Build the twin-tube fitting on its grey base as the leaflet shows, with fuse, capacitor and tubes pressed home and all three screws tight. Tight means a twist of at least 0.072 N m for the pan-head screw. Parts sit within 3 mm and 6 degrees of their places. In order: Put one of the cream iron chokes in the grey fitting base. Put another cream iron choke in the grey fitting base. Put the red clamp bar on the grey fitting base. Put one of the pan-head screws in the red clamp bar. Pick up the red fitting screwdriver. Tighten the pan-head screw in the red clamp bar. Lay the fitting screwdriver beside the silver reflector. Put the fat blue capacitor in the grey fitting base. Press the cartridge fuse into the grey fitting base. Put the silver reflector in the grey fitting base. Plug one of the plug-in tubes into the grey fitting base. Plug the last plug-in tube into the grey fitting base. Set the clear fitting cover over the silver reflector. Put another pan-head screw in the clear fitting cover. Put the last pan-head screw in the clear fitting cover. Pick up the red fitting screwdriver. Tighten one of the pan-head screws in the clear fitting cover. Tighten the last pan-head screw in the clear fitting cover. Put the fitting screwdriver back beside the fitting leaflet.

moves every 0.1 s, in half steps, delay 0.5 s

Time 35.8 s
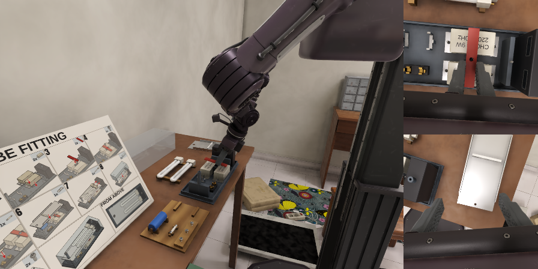C520 R538577499458591500502500600084e611464539 L517599445463591516540500592015e515512360

hold
hold
hold
L500504498497500493500
L500510498496500489500
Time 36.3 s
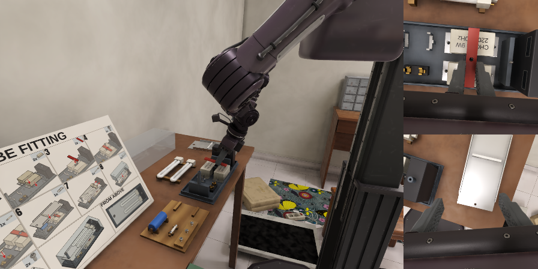C520 R538577499458591500502500600084e611464539 L517599445463591516540500592015e515512360

L500512498496500489500
L500512498498500491500
L500512498499500496500
L502510498
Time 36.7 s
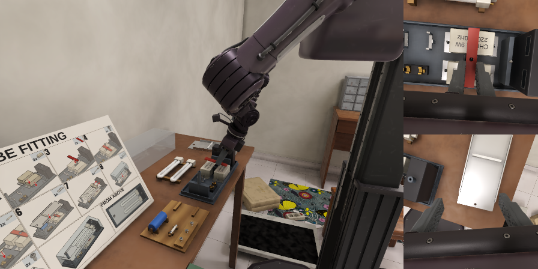C520 R538577499458591500502500600084e611464539 L517599445465592516540500592015e516512361

hold
hold
L501506496
hold
